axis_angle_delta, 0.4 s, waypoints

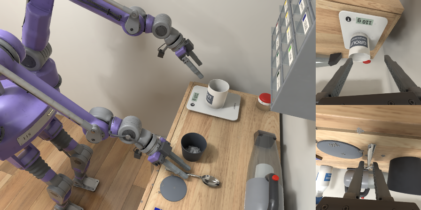R 683 -41 824, 80 0 -60, 0 100 0, 21. L 628 345 969, 64 17 -75, -27 96 -1, 80. Camera 725 -440 1527, -24 67 -70, 94 34 0

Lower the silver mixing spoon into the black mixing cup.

right position: 0.2 0.0 -0.8
left position: -1.4 -0.4 0.4; rotation: -0.25 0.80 -0.55 0.1
